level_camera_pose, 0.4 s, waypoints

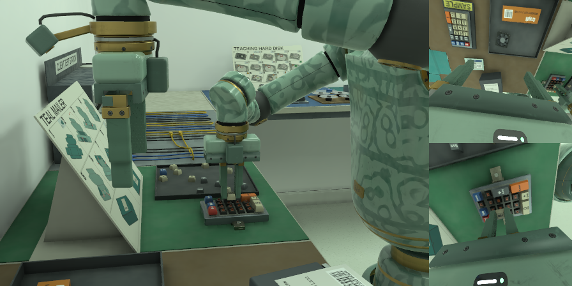R 34 350 864, -1 100 0, 99 1 14, 18. L -96 151 478, 0 100 0, -3 0 100, 110. Base. Camera 408, 0 27 96, 100 0 0
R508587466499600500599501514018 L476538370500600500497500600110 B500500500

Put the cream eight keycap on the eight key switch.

R509590467499600500599501515013
